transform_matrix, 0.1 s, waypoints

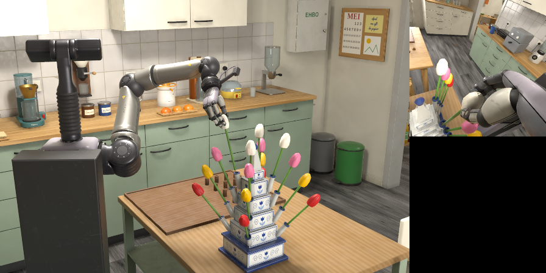R 52 -480 459, -18 -43 -88, -89 46 -4, 24, tips 13 19 105, 20 56 106, 5 57 106, -8 35 50. Base. Camera -1372 -389 833, 96 -2 -28, -2 -100 -1
matrix: -0.421 -0.889 -0.180 0.052 -0.779 0.456 -0.430 -0.480 0.464 -0.041 -0.885 0.459; gripper: 0.024; thumb: 0.013 0.019 0.105; index: 0.020 0.056 0.106; middle: 0.005 0.057 0.106; ring: -0.008 0.035 0.050
base: 0.000 0.000 0.000

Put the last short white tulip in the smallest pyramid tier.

matrix: -0.418 -0.891 -0.174 0.051 -0.784 0.451 -0.427 -0.482 0.459 -0.042 -0.887 0.451; gripper: 0.009; thumb: 0.012 0.025 0.104; index: 0.020 0.053 0.105; middle: 0.005 0.054 0.104
